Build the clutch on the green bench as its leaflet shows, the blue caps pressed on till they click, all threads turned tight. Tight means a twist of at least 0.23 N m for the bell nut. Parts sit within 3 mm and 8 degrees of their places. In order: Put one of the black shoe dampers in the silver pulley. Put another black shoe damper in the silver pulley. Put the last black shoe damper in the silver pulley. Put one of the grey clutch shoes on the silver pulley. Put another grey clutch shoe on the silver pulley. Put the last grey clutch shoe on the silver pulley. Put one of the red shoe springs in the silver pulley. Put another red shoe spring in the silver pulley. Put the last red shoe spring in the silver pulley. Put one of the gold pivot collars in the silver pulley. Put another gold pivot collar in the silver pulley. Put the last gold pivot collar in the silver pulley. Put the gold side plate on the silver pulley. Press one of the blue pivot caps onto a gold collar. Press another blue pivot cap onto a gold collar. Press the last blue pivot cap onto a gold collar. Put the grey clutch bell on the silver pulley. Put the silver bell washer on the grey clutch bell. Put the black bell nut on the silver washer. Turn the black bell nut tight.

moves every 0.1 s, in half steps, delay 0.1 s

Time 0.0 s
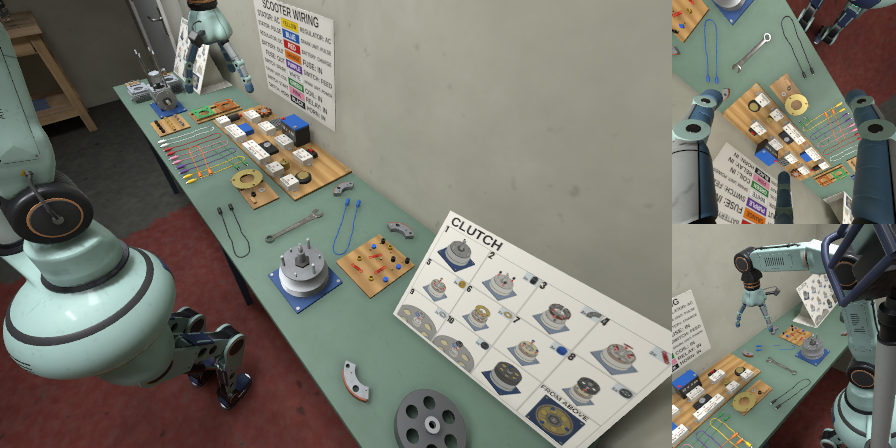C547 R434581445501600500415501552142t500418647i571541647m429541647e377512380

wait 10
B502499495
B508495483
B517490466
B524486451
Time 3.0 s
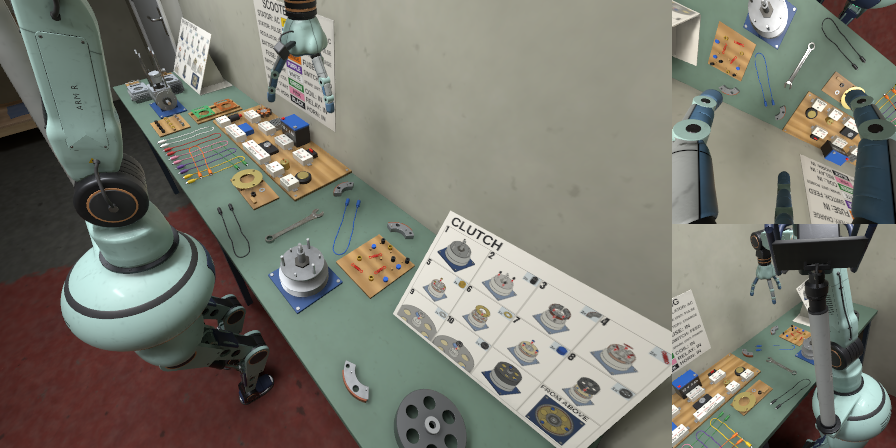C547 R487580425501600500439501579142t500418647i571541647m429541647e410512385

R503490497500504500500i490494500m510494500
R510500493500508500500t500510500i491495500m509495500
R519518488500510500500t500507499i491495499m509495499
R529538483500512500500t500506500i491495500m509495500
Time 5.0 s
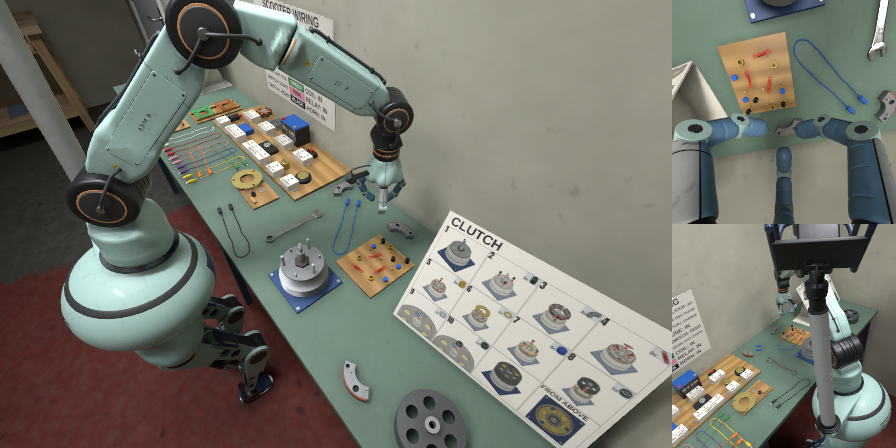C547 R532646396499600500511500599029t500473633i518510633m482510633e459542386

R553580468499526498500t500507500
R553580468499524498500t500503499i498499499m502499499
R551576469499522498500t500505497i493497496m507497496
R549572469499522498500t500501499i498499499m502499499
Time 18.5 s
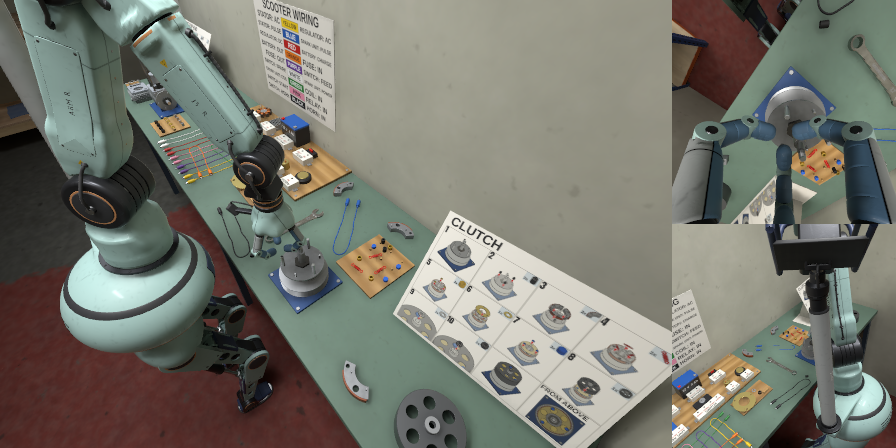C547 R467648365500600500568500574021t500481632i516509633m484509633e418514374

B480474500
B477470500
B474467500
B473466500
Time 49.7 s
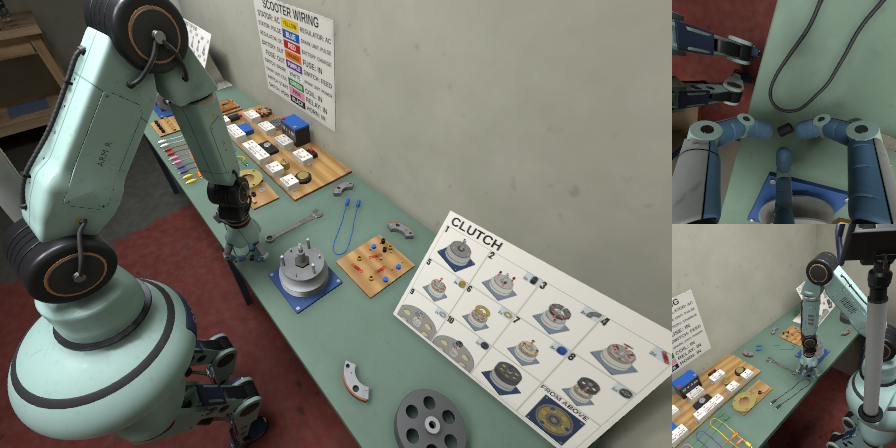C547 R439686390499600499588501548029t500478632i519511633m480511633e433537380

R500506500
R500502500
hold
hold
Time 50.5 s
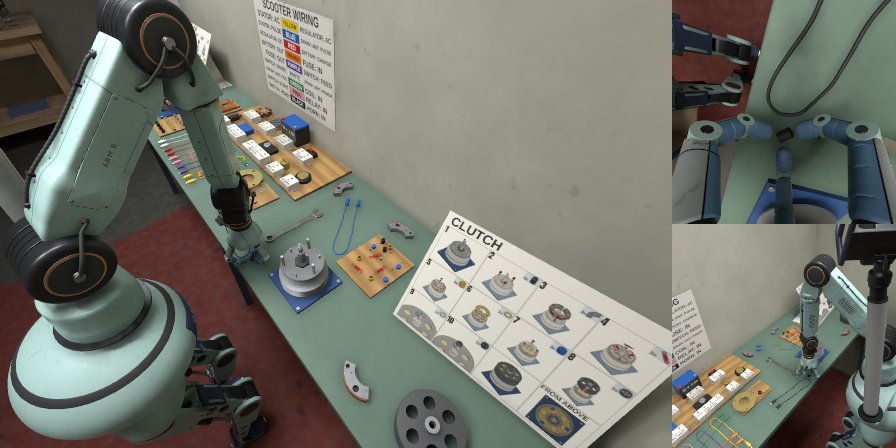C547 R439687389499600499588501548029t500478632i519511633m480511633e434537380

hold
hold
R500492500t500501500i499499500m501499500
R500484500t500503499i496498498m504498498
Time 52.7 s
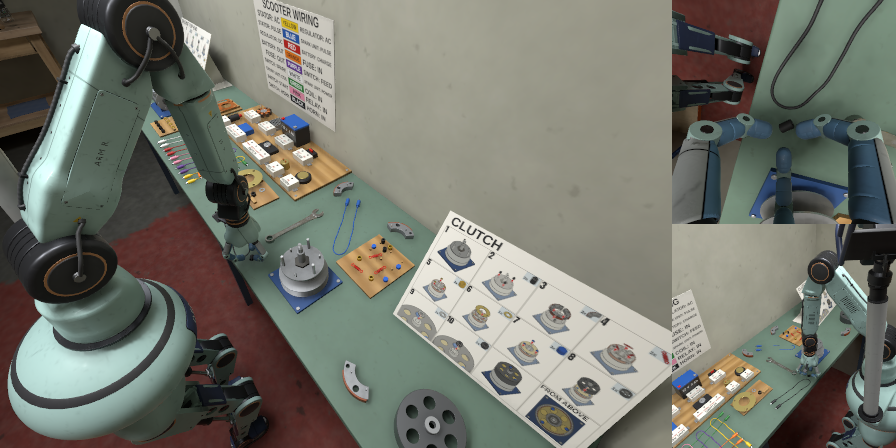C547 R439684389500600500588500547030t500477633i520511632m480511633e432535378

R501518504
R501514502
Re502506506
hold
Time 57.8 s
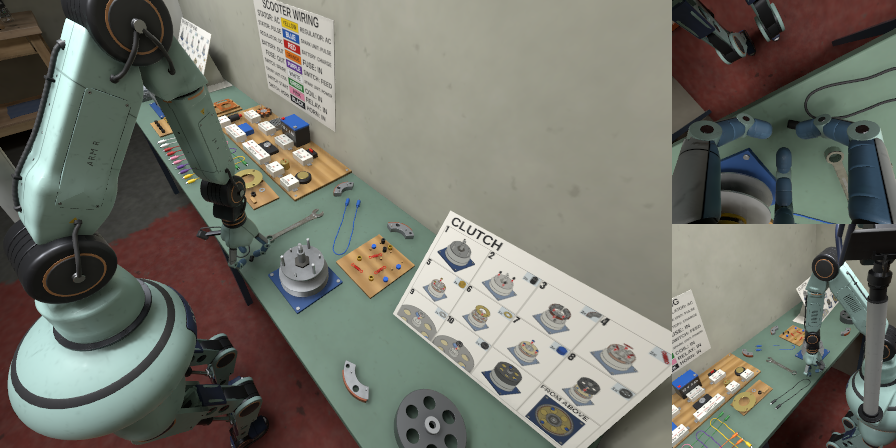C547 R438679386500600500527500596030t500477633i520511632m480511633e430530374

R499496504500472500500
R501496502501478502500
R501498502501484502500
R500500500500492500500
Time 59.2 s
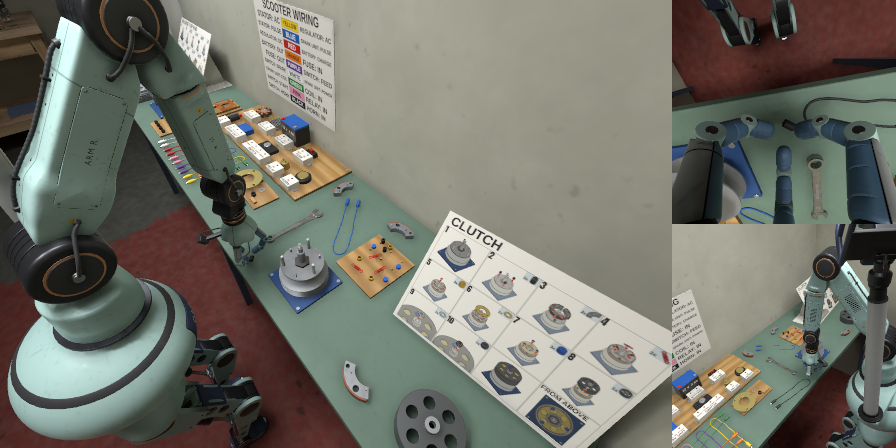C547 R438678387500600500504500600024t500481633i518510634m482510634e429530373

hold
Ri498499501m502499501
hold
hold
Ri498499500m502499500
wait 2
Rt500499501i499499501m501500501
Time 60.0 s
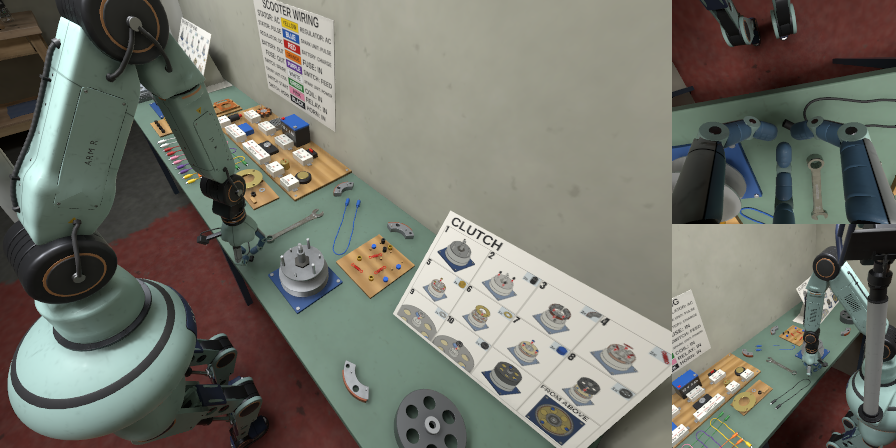C547 R438678387500600500504500600017t500483634i514508635m486508635e429530373

Rt500492506i506503506m494504506
Rt500474514i524514514m476514514
Rt500453514i542524513m458524513
Rt500446507i545526506m455526506
Ri537521498m463521498
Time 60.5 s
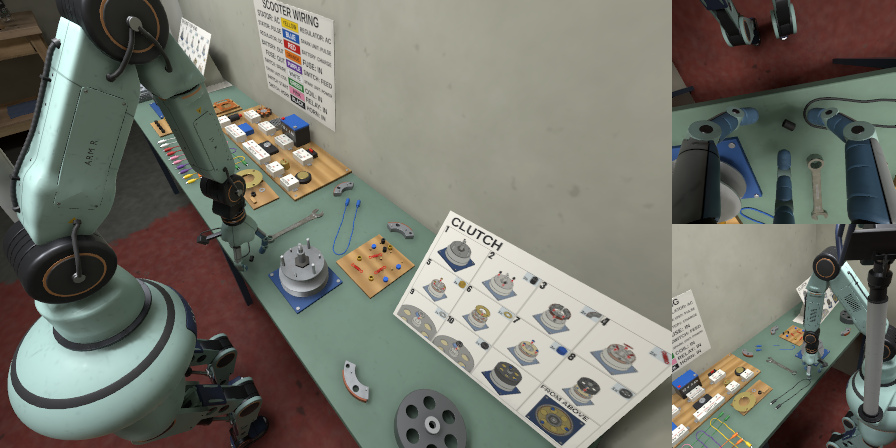C547 R438678387500600500504500600101t500439650i550529651m450529651e429530373

Rt500479497
Rt500492498
hold
Rt500498500
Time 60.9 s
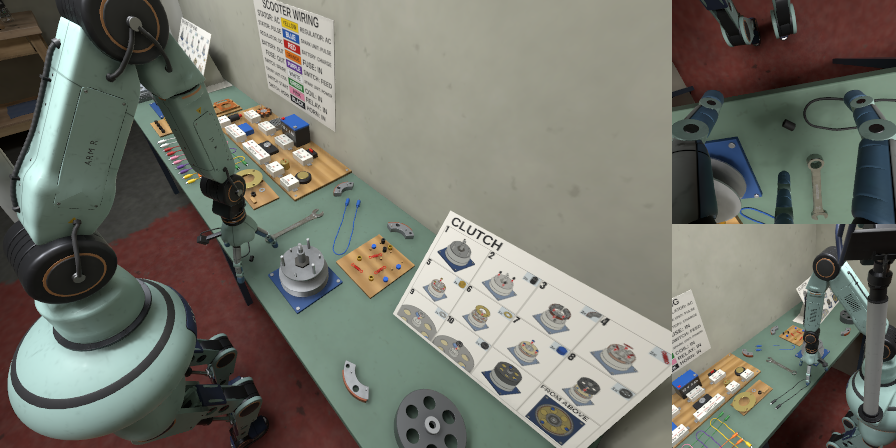C547 R438678387500600500504500600142t500418647i570540647m430541647e429530373

Rt500499499i501501499m499501499
Rt500506502i496498502m504497502
hold
Rt500506502
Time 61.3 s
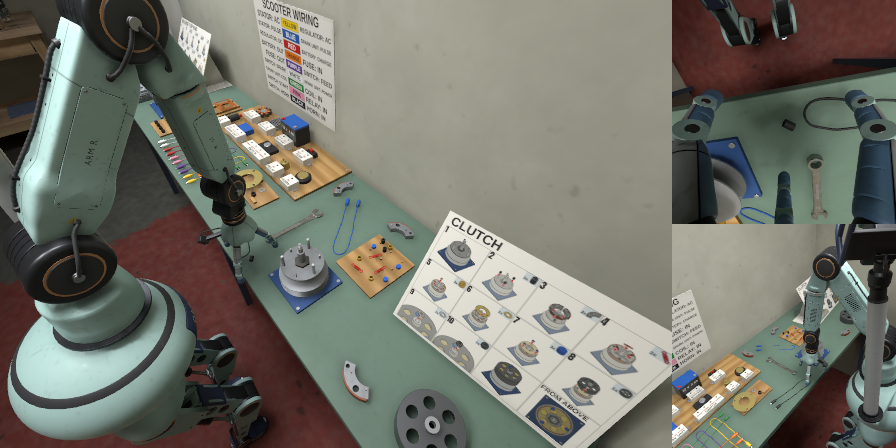C547 R438678387500600500504500600141t500422648i568539648m432539648e429530373

Rt500506502i496497502m505498502
Rt500506502i496497502m505498502
Rt500506502i496497502m505498502
Rt500506502i495498502m504497502
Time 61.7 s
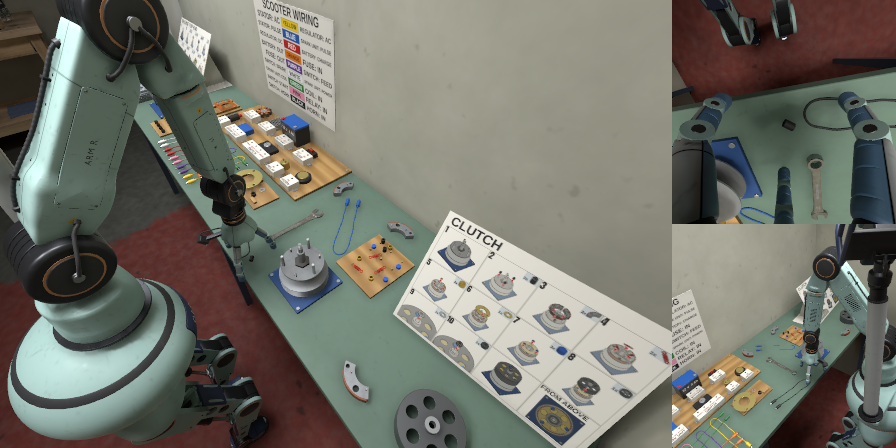C547 R438678387500600500504500600130t500429650i564536650m437537650e429530373

Rt500506501i495498501m504497501
Rt500506501i495498501m504497501
Rt500506501i495497501m505498501
Rt500506501i496497501m505498501
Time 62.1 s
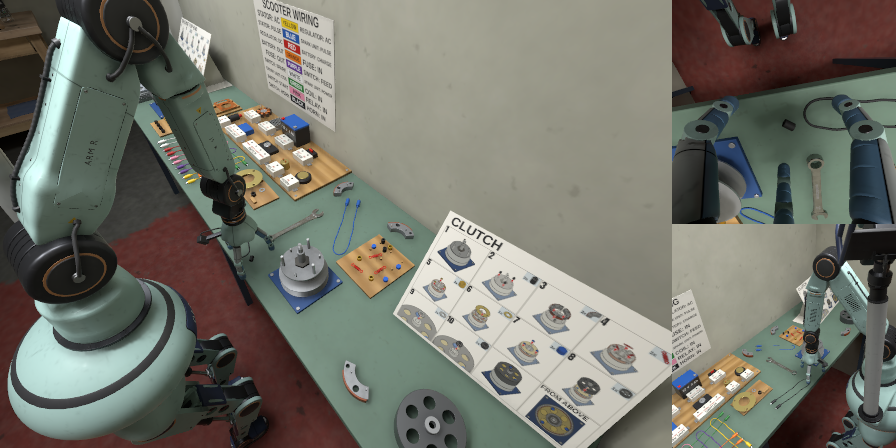C547 R438678387500600500504500600117t500436652i558534651m441534651e429530373

Rt500506501i496497501m505498501
Rt500515502i489494502m511493502
R502502499499498498500t500514501i489494502m511493502
R503502497t500511500i489494501m511493501
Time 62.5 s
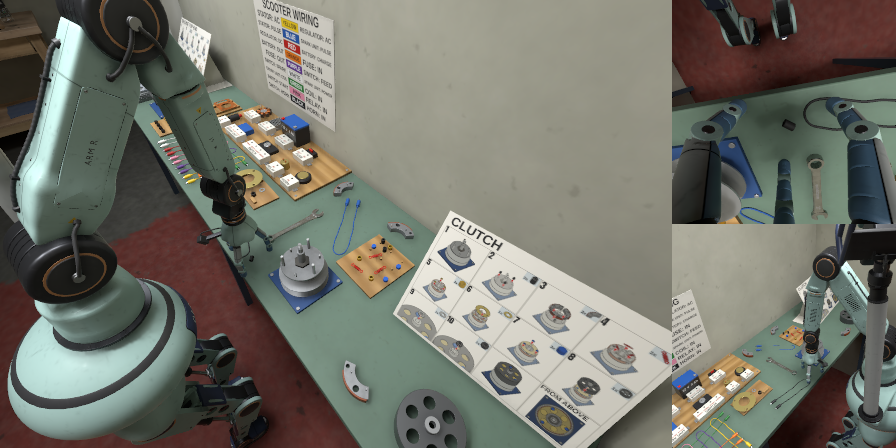C547 R438678386500600500504500600094t500449654i549529653m451528653e429530373

R503502497t500506499i489494500m511494500
Rt500505499i489494500m511494500
R501500502t500506499i489494500m511494500
Rt500507498i491494499m509495499
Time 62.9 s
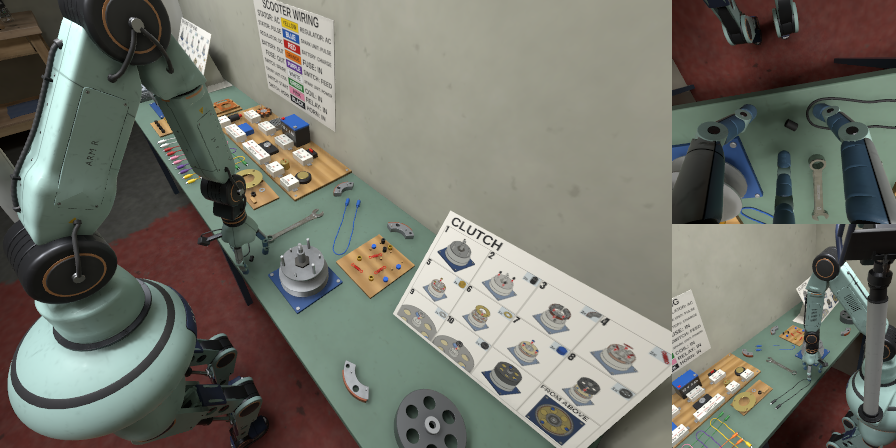C547 R439679386500600500503500600070t500457652i537522653m463521653e429530374

Rt500507498i493496499
Rt500506498m504498499
Rt500506497i496498498m503498498
Rt500506497m503498498
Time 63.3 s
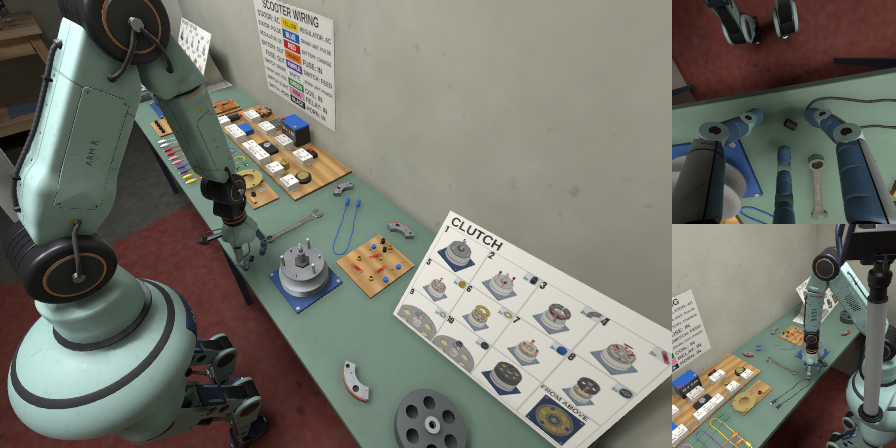C547 R439679386500600500503500600054t500466650i530518652m470518652e429530374

Rt500506497i497498498m503498498
Ri497498498m504498498
Ri496498498m504498498
Ri492495497m508495497
Ri492496497m508495497
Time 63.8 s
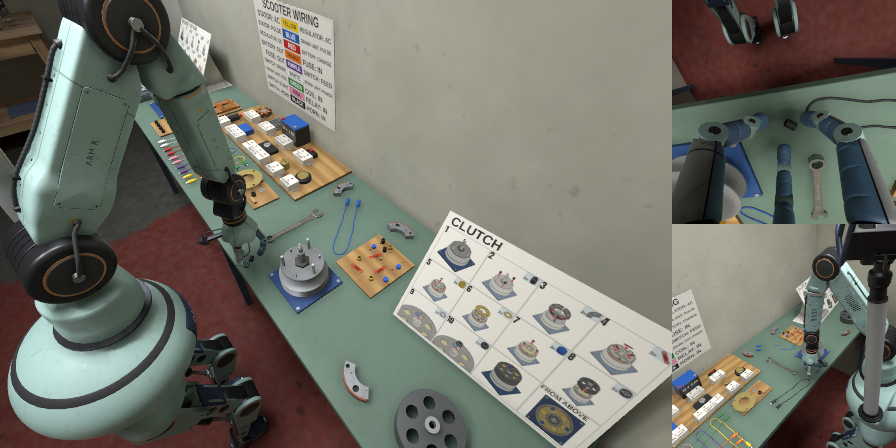C547 R439679386500600500503500600042t500471647i525515649m475515649e429530374

hold
Ri497498499
hold
hold
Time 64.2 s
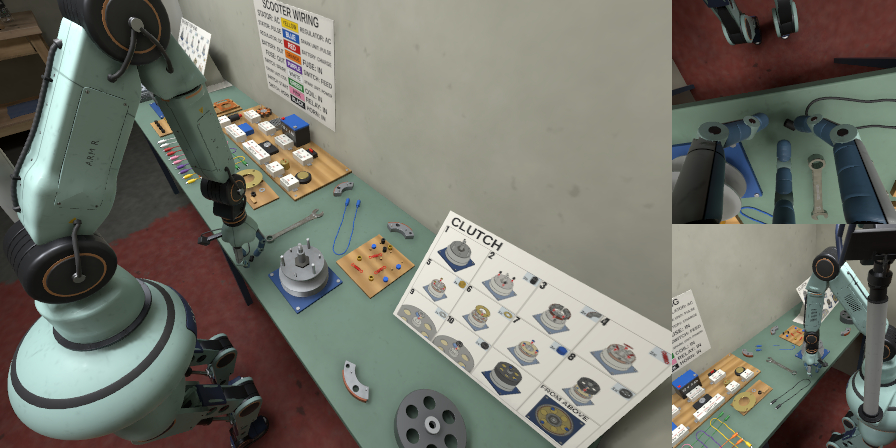C547 R439679386500600500503500600031t500471647i518510647m482510647e429530374

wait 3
R500502500
R500508500500498500500
R500512500
R500510500
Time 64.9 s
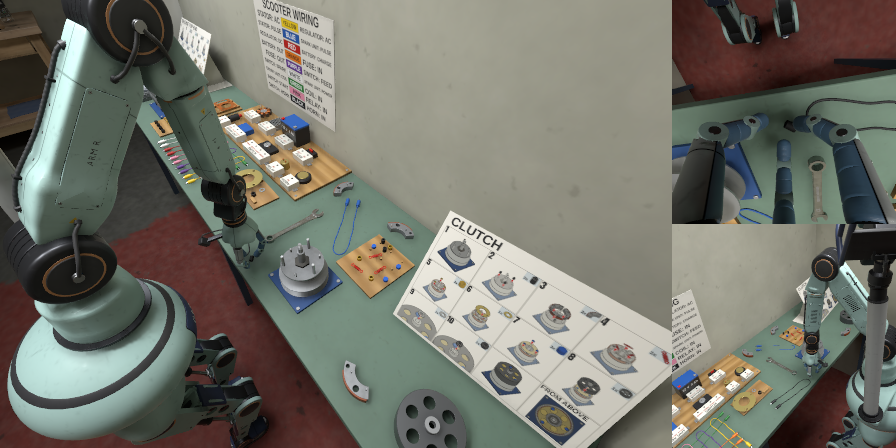C547 R438680386500600500503500600031t500471647i518510647m482510647e430531375

R499510498
R499510498
R502506499500500500500
R502504501
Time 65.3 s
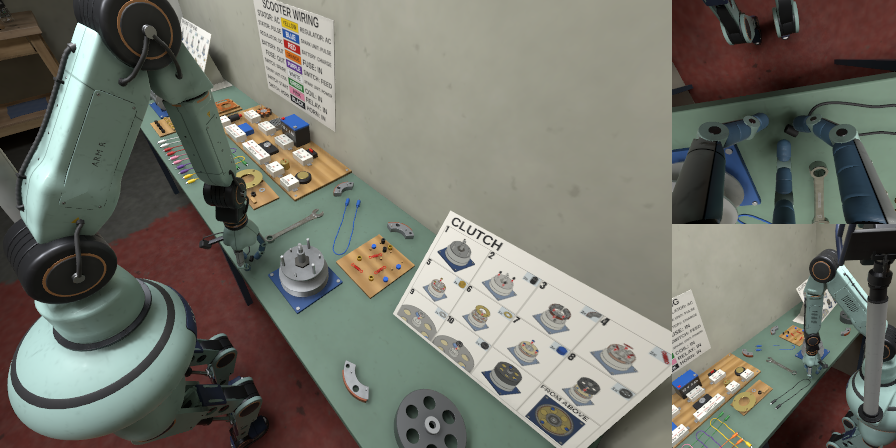C547 R438682386500600500503500600031t500471647i518510647m482510647e432533376

R500504500
R500504500
R500504500
hold
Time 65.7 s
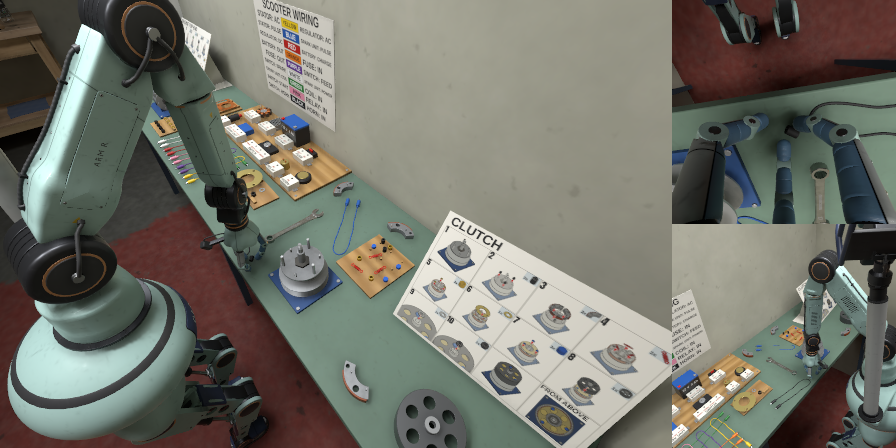C547 R439683386499600500503500600031t500471647i518510647m482510647e432534376

R500502500
R500502500
R500504500
hold
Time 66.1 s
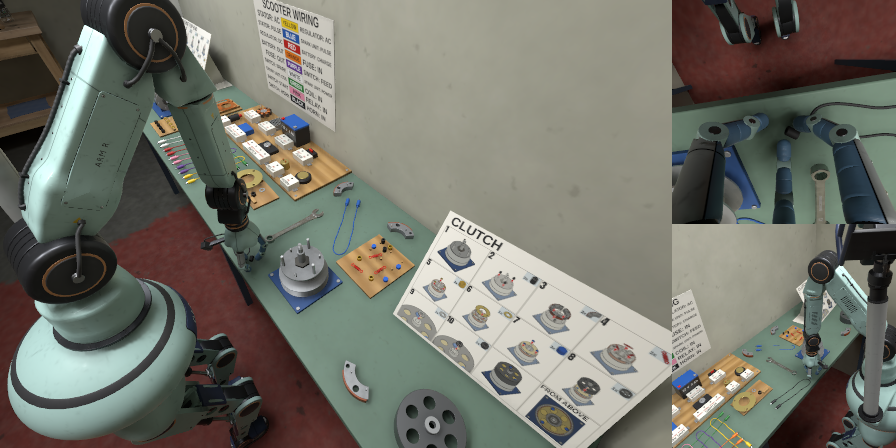C547 R438683386499600500503500600031t500471647i518510647m482510647e433534377

R500502500
R500502500
hold
R500504500
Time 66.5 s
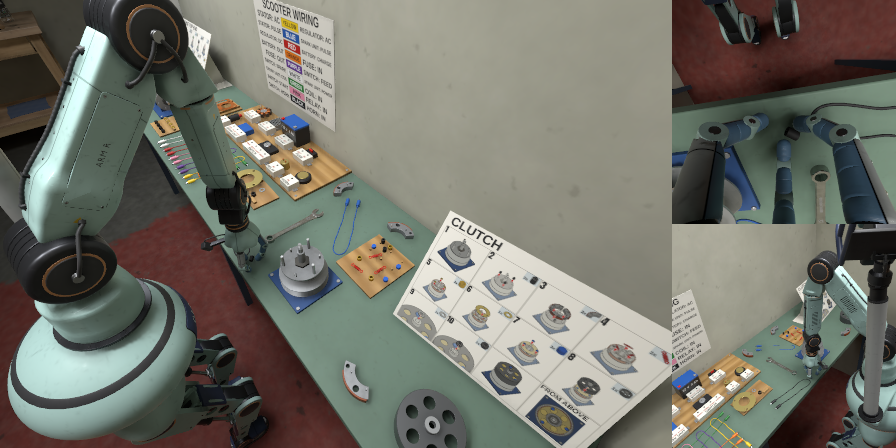C547 R438684386499600500503500600031t500471647i518510647m482510646e433535377

R500500500m500501500
Ri500501500
hold
hold
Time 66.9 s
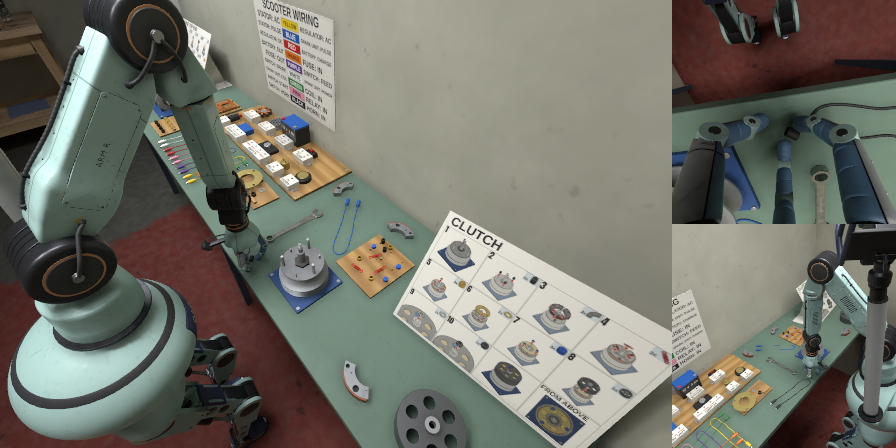C547 R438684386499600500503500600031t500471647i518511647m482511646e433535377

hold
hold
R501500502i500499500m500499500
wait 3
Ri497499501m503499501
hold
hold
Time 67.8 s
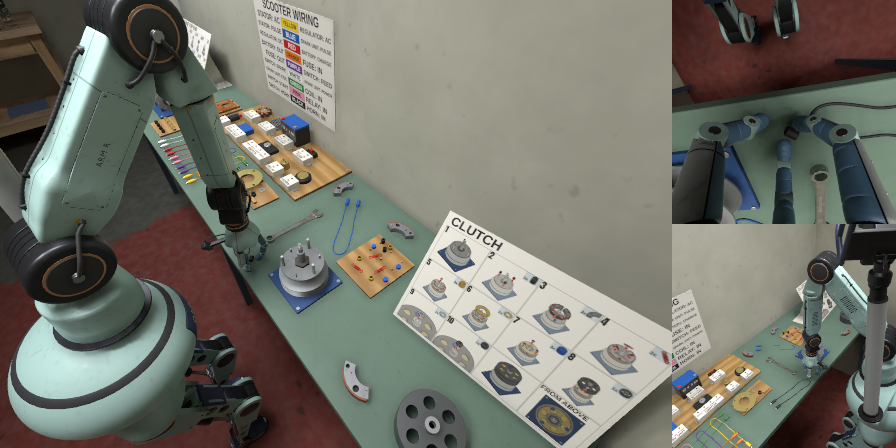C547 R439684386500600500503500600030t500471647i517510647m483510647e433534377

R500500500i497499500m503499500
Ri498498500m502498500
Ri498498500m502498500
Ri498498500m502498500
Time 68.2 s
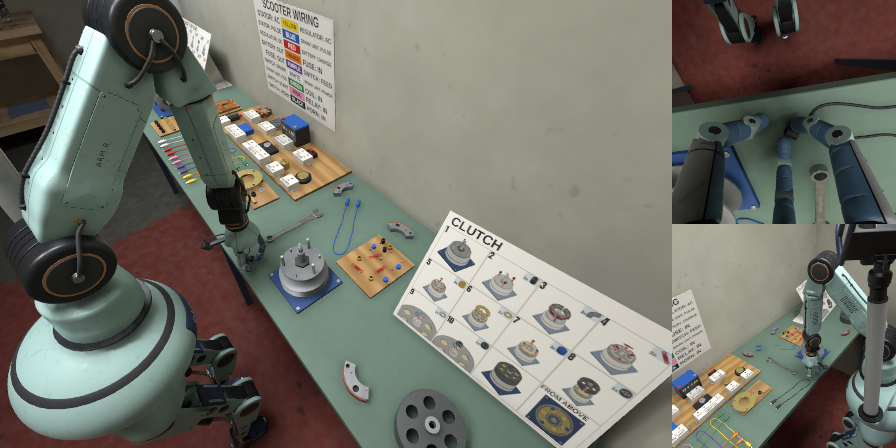C547 R438684386500600500503500600025t500471647i514508647m486508647e433534377

Ri498498500m502498500
Ri498498500m503499500
Ri498498500m503499500
Ri497498500
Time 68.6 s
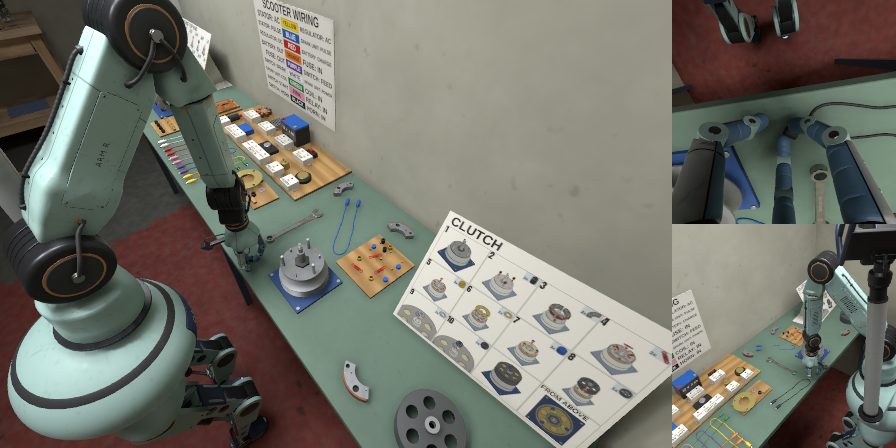C547 R438683386500600500503500600022t500471647i513507648m488507648e433534377

Ri497499500m503499500
Ri496499500m504499500
R502496499m505499499
R502490501m506499498
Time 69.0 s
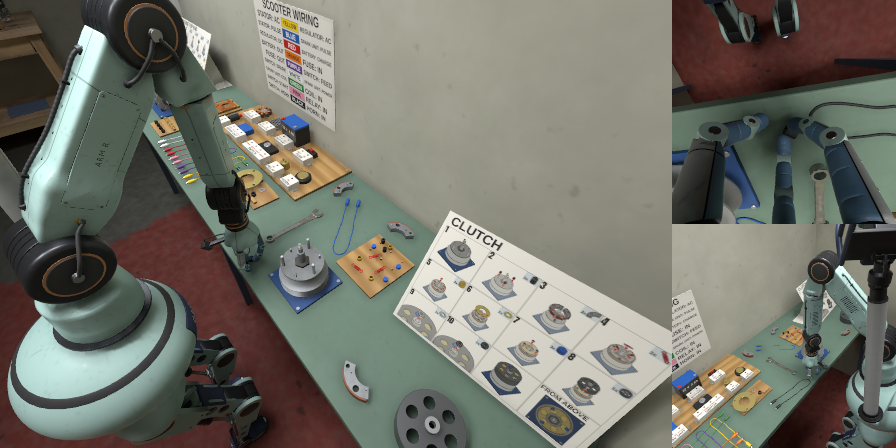C547 R439683386500600500502500600021t500471647i512506649m489506649e432534377

R502482508
R501474516i496499499
R503474524m505499498
R504478528
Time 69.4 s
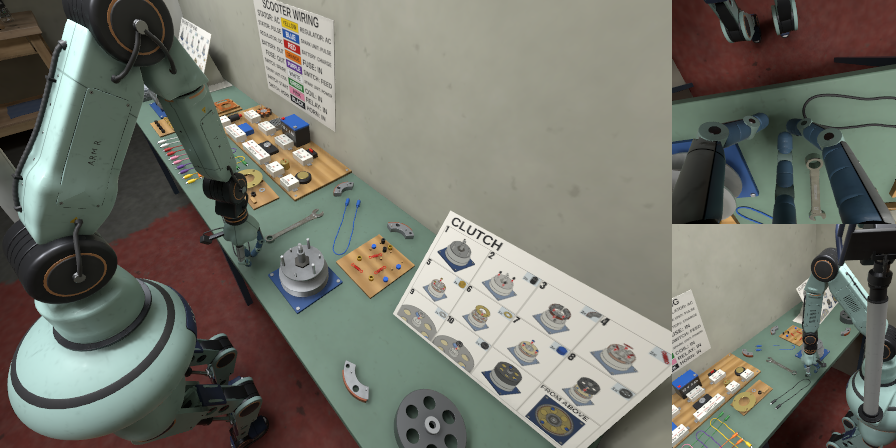C547 R439678390500600500503500600016t500471647i509506648m494505647e429530374

R504484520
R501492510
R501498502
hold
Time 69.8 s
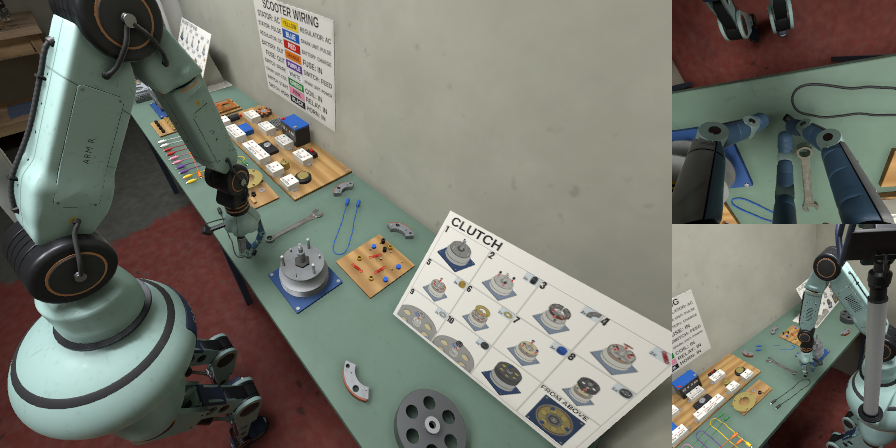C547 R440676392500600500503500600015t500472647i509506648m494505646e427529374

R500500500
Rt500496501i505503502m496503502
Rt500481505i522513506m477513507
Rt500466504i544525504m454526506
Rt500454499i553530498m445530500
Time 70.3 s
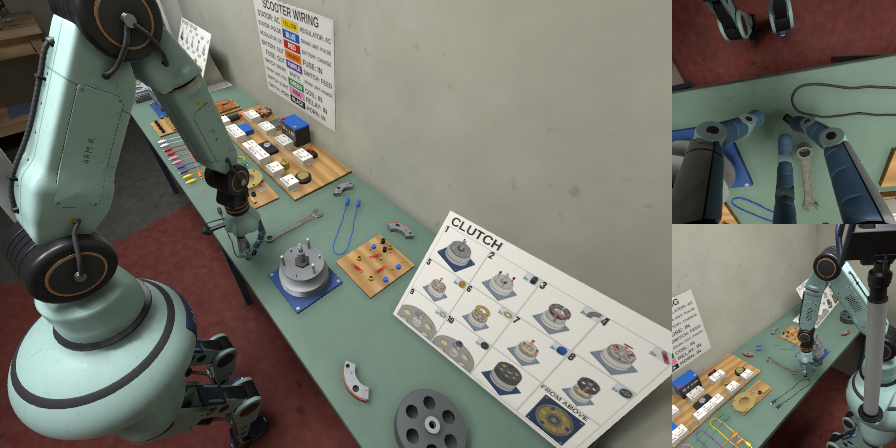C547 R440676392500600500503500600055t500454651i527516654m475516653e427529374

Ri544525493m454525494
Rt500480496
Rt500491497
Ri504502498
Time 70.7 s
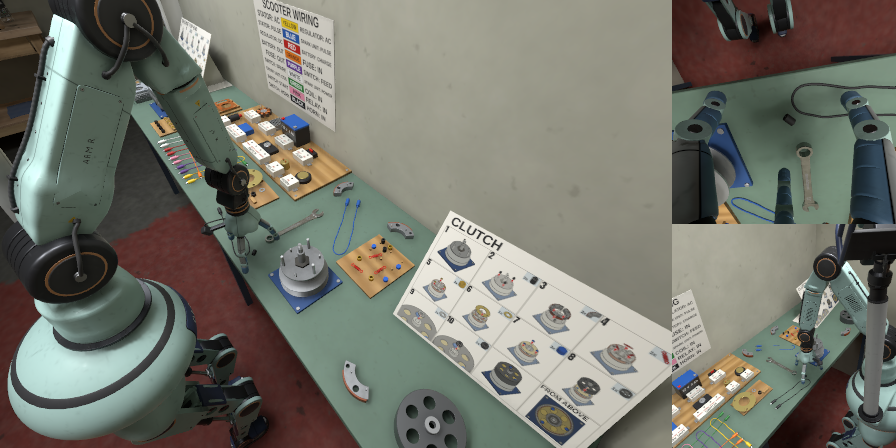C547 R440676392500600500503500600142t500419647i570540647m431540648e427529374

Rt500497499
Rt500504500i496498499m503498499
R500502500500502500500t500514500i490494499m510494499
R502504499500504500500t500513500i490494500
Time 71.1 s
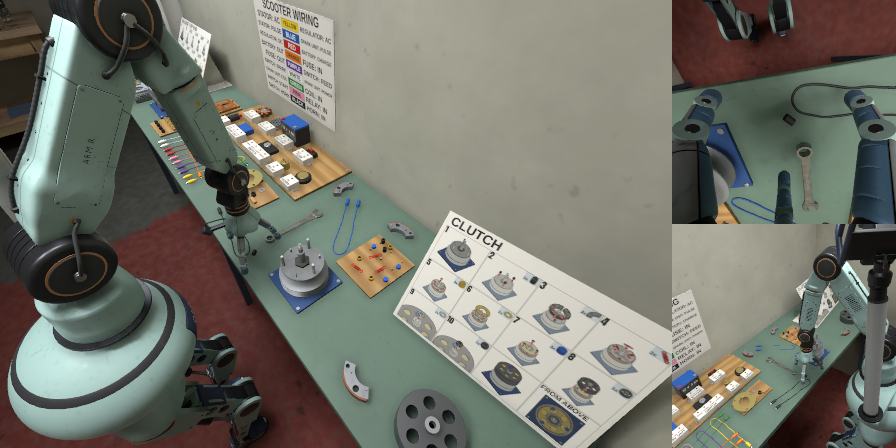C547 R440676392500600500503500600137t500423647i566538647m434538647e427529374

R503506497500510500500t500510500i490494500m509494500
R505508496500514500500t500506500i490494500m510494500
R505510496500516500500t500505500i490494500m511494500
R505510496500516500500t500505500i490494500m510494500
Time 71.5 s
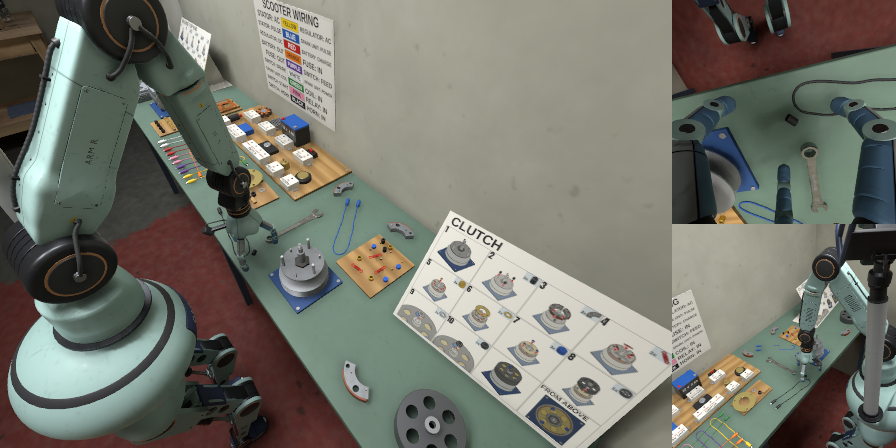C547 R441678392500600500513500599110t500434647i554531647m447531647e429530375

R504506499500514500500t500506500i490494500m510494500
R502504499500508500500t500507500i490494500m510494500
R502502499500504500500t500508499i490494499m510494499
Rt500509500i490494495m510494495
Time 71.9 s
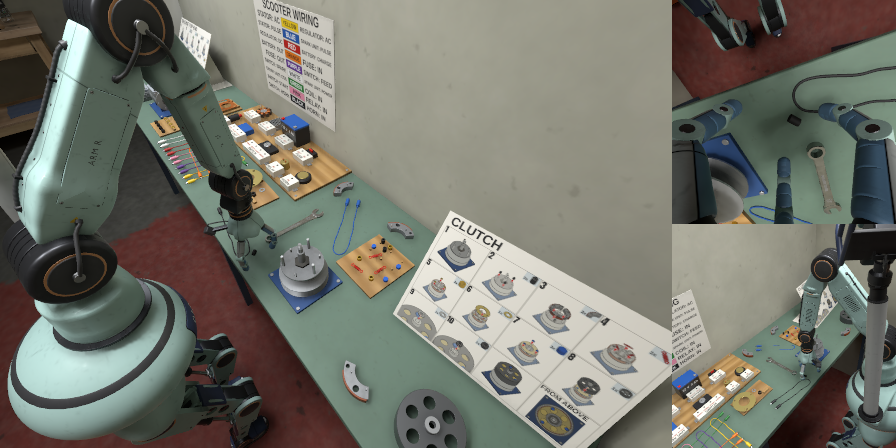C547 R441679391500600500520500598087t500442647i542524646m458524646e430531375

R500500500t500509500i489494491m510494491
Rt500509500i488493487m512493487
Rt500510497i491495490m509495490
Rt500512492i497498494m504498494
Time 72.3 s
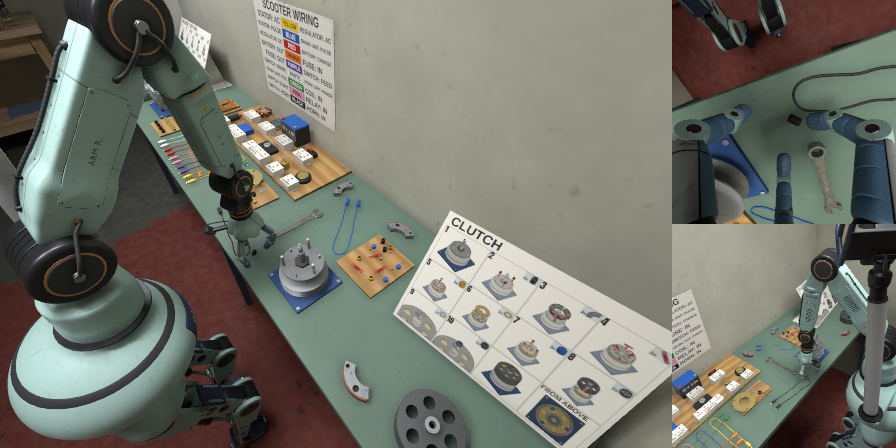C547 R441679391500600500520500598058t500454646i528516634m472516634e430531375

Rt500512489i498499498m502499498
Rt500512489
Rt500508498i495498499m504498499
Rt500498504i499500500m501500500
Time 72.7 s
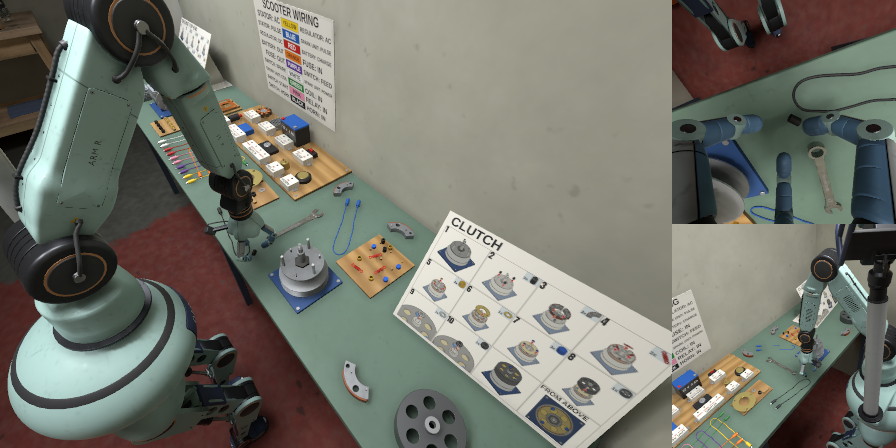C547 R441679391500600500520500598044t500469635i526515632m474515632e430531375

Rt500499500
Rt500502496
Rt500503496i497498499m503498499
Rt500500498i501500500m499500500
Rt500501498i498499499m502499499
Ri502501501m498501501
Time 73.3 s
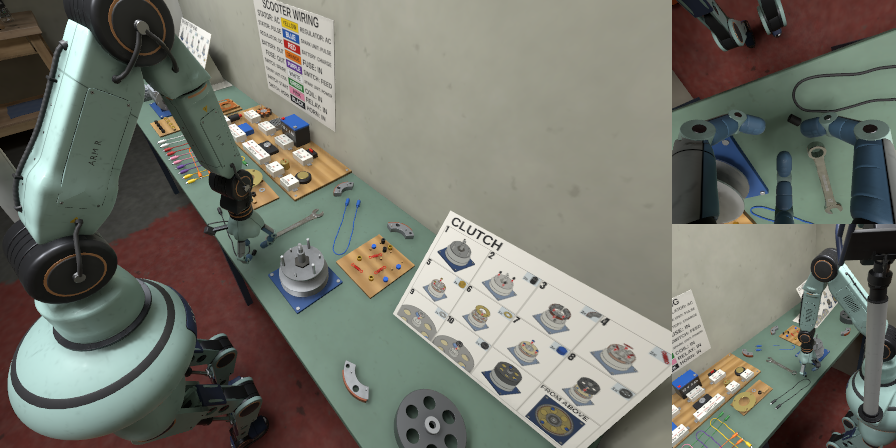C547 R441679391500600500520500598043t500470632i525515632m475515632e430531375

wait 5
R500506500
R500512500
R500516500
R500518500
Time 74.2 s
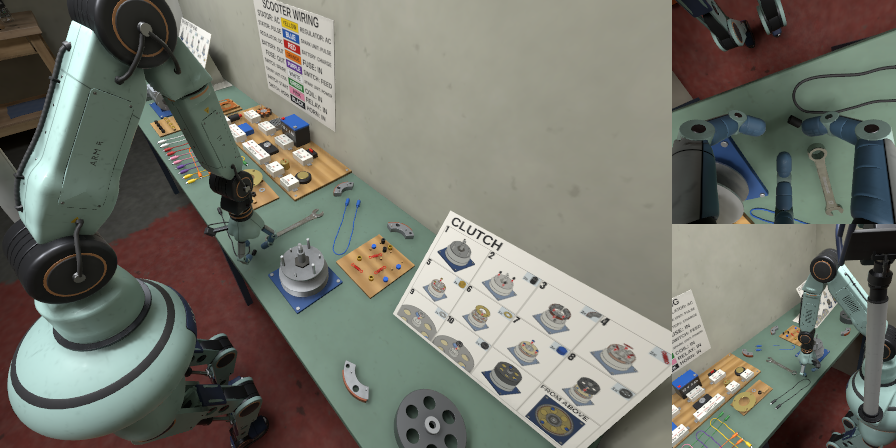C547 R441681391500600500520500598043t500470632i525515633m475515633e431533377

R500520500
R500520500
R500516500
R500512500
